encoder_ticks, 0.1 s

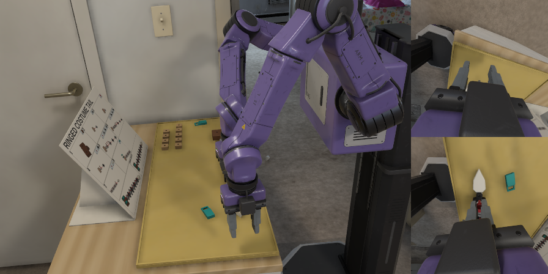R joints 118 -13 62 85 -35 -74 1, 386 143 872, 0 0 -100, 98 20 0, 12. L joints 156 6 -13 128 7 -32 92, 389 329 862, 0 0 -100, 99 14 0, 46. Torso joints 687. Base. Camera 466 1029 1500, -1 -88 -48, -100 5 -8
3392,1898,2755,3012,1650,1210,2064,12,3824,2121,1898,3499,2131,1683,3100,46,687,0,0,2048

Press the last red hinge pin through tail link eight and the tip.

3377,1890,2740,3011,1632,1233,2061,0,3824,2121,1898,3500,2131,1683,3101,46,687,0,0,2048
